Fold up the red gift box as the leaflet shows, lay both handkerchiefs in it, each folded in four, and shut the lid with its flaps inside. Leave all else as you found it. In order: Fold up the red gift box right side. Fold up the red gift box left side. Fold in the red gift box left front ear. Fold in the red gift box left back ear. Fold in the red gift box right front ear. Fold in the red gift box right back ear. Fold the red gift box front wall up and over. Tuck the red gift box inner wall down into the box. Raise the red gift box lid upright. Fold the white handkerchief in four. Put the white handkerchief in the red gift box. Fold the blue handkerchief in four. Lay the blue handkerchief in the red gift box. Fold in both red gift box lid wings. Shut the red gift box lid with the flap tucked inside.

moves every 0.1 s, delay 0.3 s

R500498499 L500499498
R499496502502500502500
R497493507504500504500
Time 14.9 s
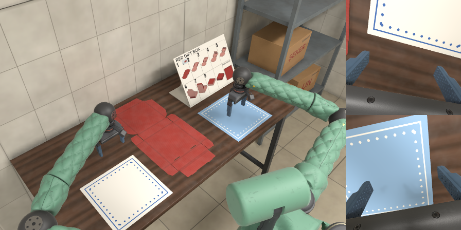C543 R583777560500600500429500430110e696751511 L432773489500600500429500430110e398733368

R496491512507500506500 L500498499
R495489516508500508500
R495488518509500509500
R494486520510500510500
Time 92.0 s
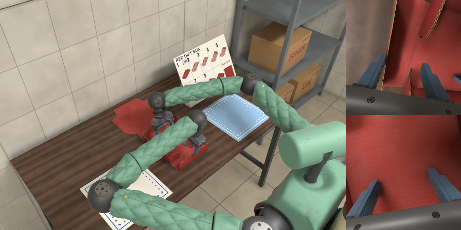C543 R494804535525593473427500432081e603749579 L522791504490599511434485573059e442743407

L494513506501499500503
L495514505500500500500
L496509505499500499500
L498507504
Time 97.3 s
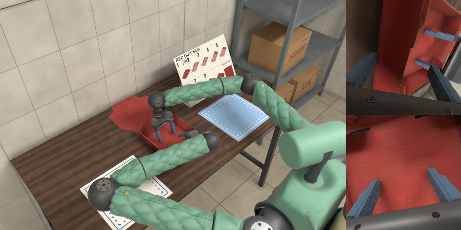C543 R494804535524593474426500432081e603749579 L515791512451568554454427551087e443742407

L496500502502500502500
L498499500502500501485
L497497500501500500500
L496496502499500499493
L495494504498500499500
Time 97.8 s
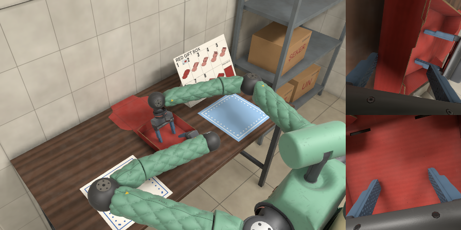C543 R494804535524593474426500432081e603749579 L515791512451569554454427551074e443742407

L494493506498500499500
L493492507499500500500
L493493507500500501496
L492494508
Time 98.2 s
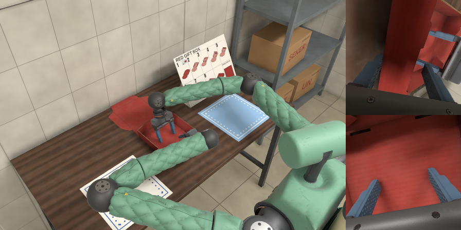C543 R494804535524593473426500432081e603749579 L514790513454572552452430553066e442741406

L492495508
L492496508
L492498508
L494500506
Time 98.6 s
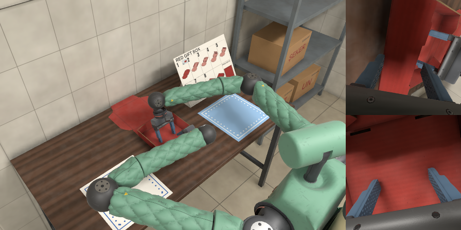C543 R494804535524593474426500432081e603749579 L512787515454573551451431554062e442740405

Le500502500
L498502502
hold
hold
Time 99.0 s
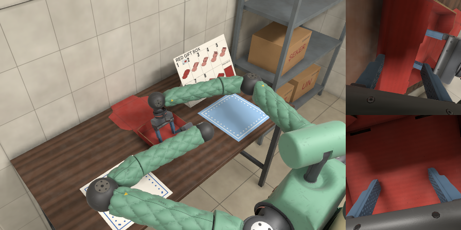C543 R494804535524593474426500432081e603749579 L510785517454572551451431554062e442739405

L496501504
L494500507
L493500508
L494501506
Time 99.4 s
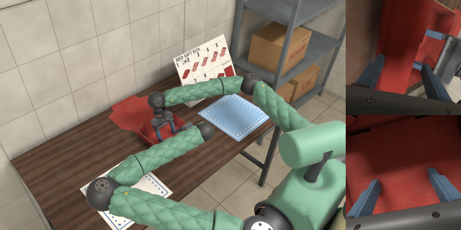C543 R494804535524593474426500432081e603749579 L509785517454572552451431554062e442738405

L496502505
hold
L499502501
L500502500500500500503
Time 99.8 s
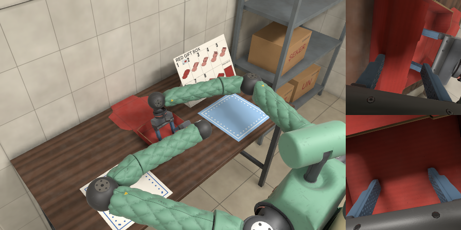C543 R494804535524593474426500432081e603749579 L507785520454572552452431554061e442738405

L503502496
L507503492500500501505
L511502489501500501500
L512501488502500502504
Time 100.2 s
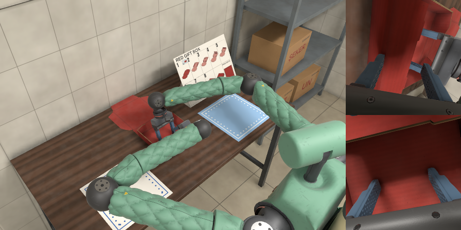C543 R494804535524593474426500432081e603749579 L507785520454572551451431554064e442738405

L512503488503500502500
L511504488502500502504e500504501
L510505489502500502500e500503501
L509504491502500502504
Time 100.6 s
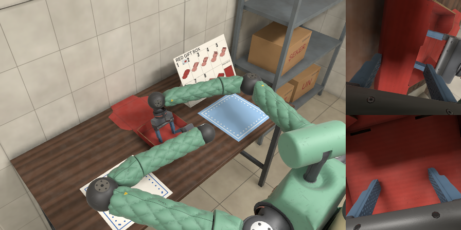C543 R494804535524593473426500432081e603749579 L511786516453571553453429553072e442739405

L509505492
L508505493501500501500
L505503495501500501500
hold
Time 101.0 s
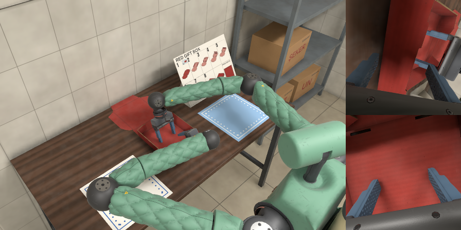C543 R494804535524593473426500432081e604749579 L514788512451568555455426550080e442739406

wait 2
R502502498
R501496500
R495492505502501502500
R489490511505501504500
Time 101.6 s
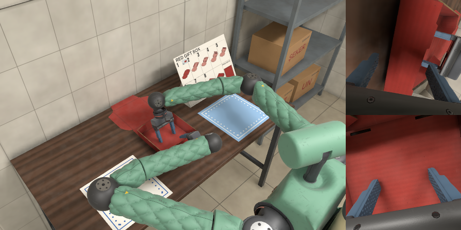C543 R494804535524593473426500432081e604749579 L516790510450567555455426550080e443741407

R487494514504501504500
R488501514
R493506509
R497508503501500500500
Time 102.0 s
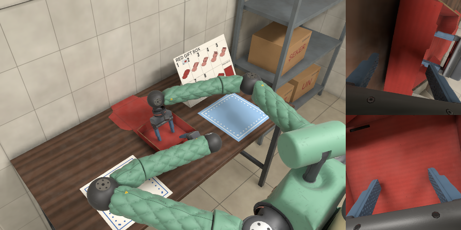C543 R492802537522594476426500433081e603747578 L516790510450567555455426550080e443740407

R501509500e496504498
R502509499
R502510499
hold
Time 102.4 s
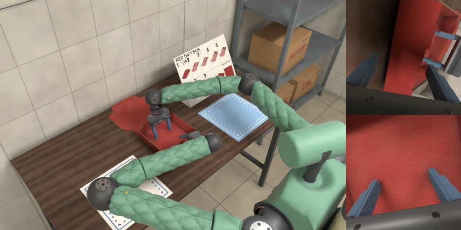C543 R488804541521595477426500433081e601748578 L516790510450567555455426550080e443740407

hold
hold
L498504503502500502500
L494509507504500504500
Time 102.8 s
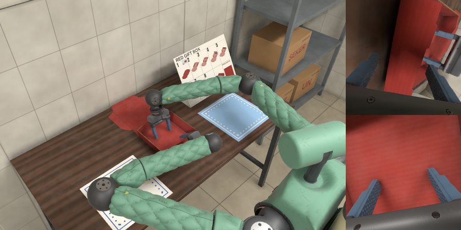C543 R488804541520595478426500433081e601747577 L516790510450567555455426550080e443741407

L490510511504500504500
L489506513503500502500
L490502512
L492497510
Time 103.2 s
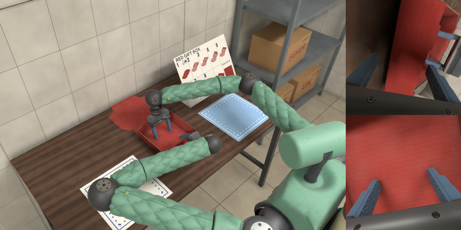C543 R488804541520595478426500433081e601747577 L515792511449564557457423548080e442742407

L495494506
L496493505
L496494506e499496498
L495495507499500499500
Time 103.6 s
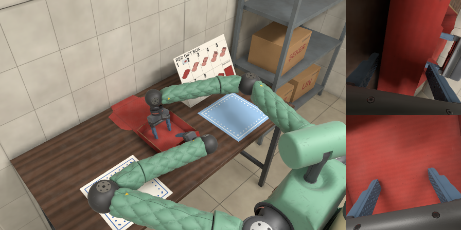C543 R488804541520595477426500433081e601747577 L510793516448562559459421546080e442744407

L494498507498500499500
L494499507498500499500
L494499507
L495499506
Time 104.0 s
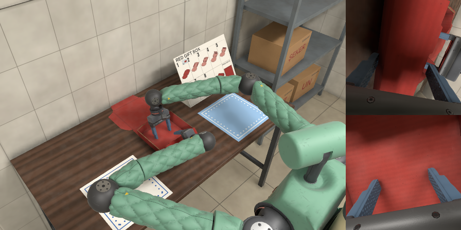C543 R488804541520595477426500433081e601748577 L508792519448563558458422546080e442742406

L497500504500500500500
L498500503500500499500
L498500503500500500500
hold
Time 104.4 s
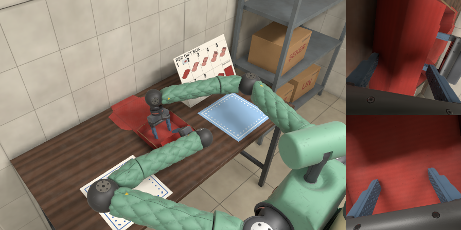C543 R488804541520595477426500433081e601748577 L506791521449565557457424548081e442742406

hold
hold
L501498500507500506500
L502498498512500510488
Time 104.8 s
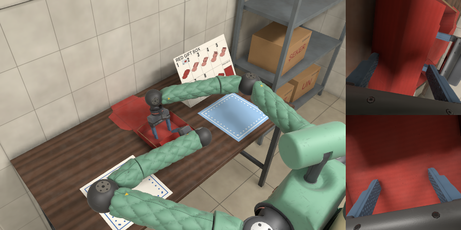C543 R488804541520595477426500433081e601748577 L506792521450566556456425549081e442742406

L503500497510500509500
L503502498506500505487
L502503499501500501500
L501504499498500498496
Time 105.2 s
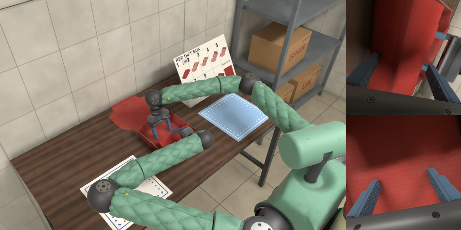C543 R488804541520595478426500433081e601748577 L506791521446559561461419544075e442743406

L500503500494500495500e501499500
L499504501492500493495
L500504501490500491500
L499507501489500490495
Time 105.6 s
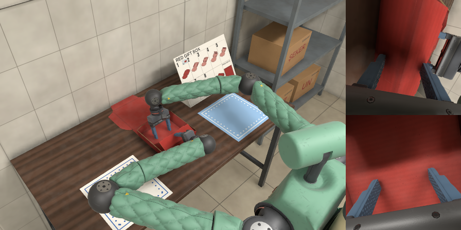C543 R488804541520595478425500433081e601747577 L507793520445556562462417542059e442745406

L500508501489500490500
L500510500488500489493
L500512500487500489500
L501515499486500488491e501504503
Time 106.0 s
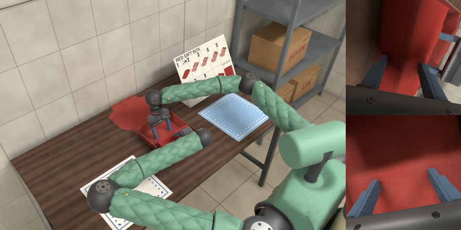C543 R488804541520595478425500433081e601747577 L507793520452569555454427551053e442743406

L501517499485500487500
L502520498484500486489
L502522498484500486500
L503525497483500486488
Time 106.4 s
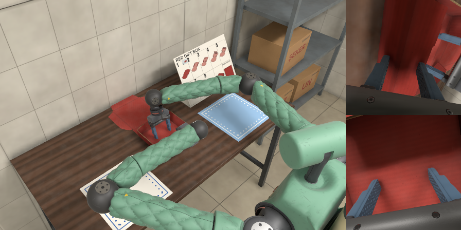C543 R488804541520596478425500433081e601747577 L507792520460580545447440559046e442741405

L504527496482500485500
L505530495481500484485
R500500500500500500500 L500500500500500500500
hold
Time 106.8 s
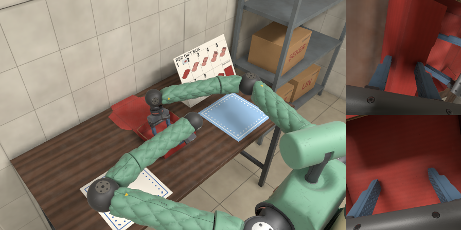C543 R488804541520596478425500433081e601747577 L507791520471590533440456567039e442740406

L500503500502500501509
hold
R503500498
L502502499
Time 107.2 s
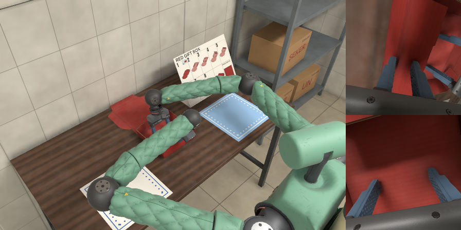C543 R487804542520596478425500433081e600747577 L506790521472591532440458568025e442740406

hold
hold
hold
hold
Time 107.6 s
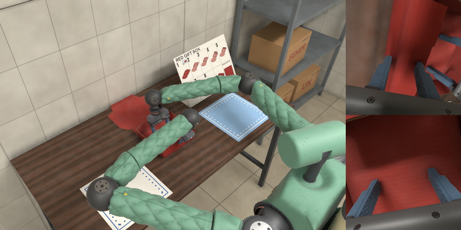C543 R487804542520596478425500433081e601747577 L506791521474592530439461568039e442740406

hold
hold
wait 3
L501502500
R501498499 L501503500
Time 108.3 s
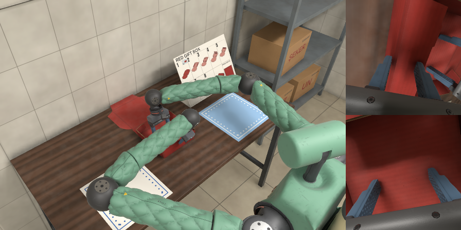C543 R487804542520596478425500433081e601747578 L506790520475592530439461569039e442740406

R501490500
R501480501
R502474503
R504474504500500500508
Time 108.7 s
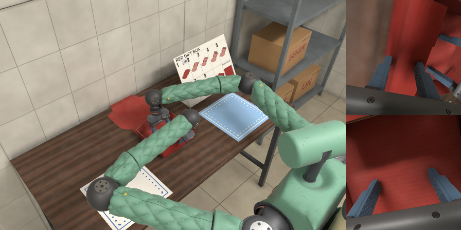C543 R488804542520596478425500433081e601747578 L506791521474592530439461568039e442740406

R508475508501500498500
R513477513501500497518
R518483518501500496500
R521490520501500497511e510494504
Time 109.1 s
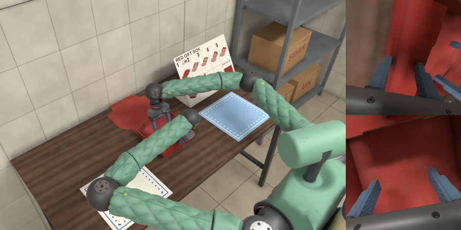C543 R488794543520596478425500433089e602743578 L506791521474592530439460568039e442740406

R522499520e514499506 L502502500
R520506516
R513515510
R504519503
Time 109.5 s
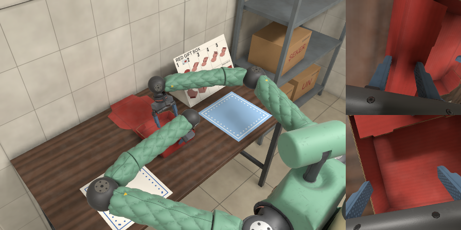C543 R495788550524595480426505433110e606739579 L506791521474592530439460568039e442740406

R501523500
R501526499
R501521500
R501516499
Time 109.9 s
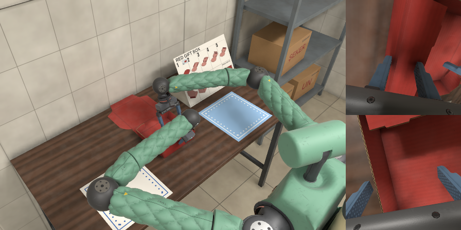C543 R499795554524595480426505433110e612741582 L506791521474592530439460568039e442740406

R500512499
R500513499501500500492
R500512499
R499512498501500498489
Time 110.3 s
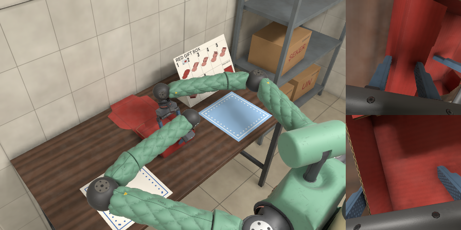C543 R499803554524595480426505433109e612746582 L506791521474592530439460568039e442740406

R498511497
R498511497 L500500500
hold
hold
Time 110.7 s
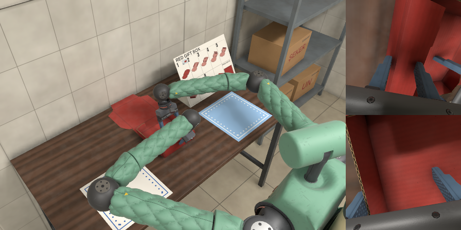C543 R498804553522595478426502433093e612747582 L507791521475592530439461569039e442740406

hold
L500502500499500500500
L500504500498500500500
L500506500498500499500
L500507500498500498500
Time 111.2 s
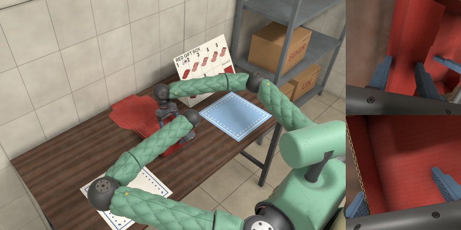C543 R498804553522595478426502433092e611748582 L507792521474592530439461569039e442740406

L500508499497500497500
L500510499497500497496
L500511498497500497500
L501511498
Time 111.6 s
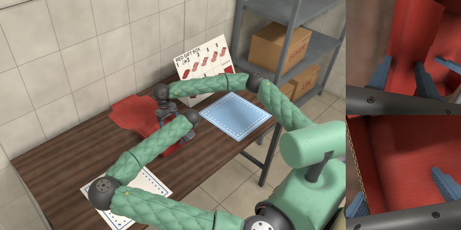C543 R498804553522595478426502433092e611748582 L507792521475593528438462569040e443741407

L501511497496500497500
L501511497
hold
hold
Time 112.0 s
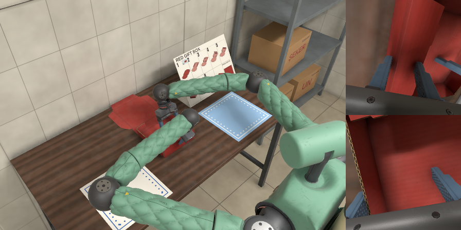C543 R498804553522595478426502433092e611748582 L506793521476593527438463569038e443741407

hold
hold
hold
hold
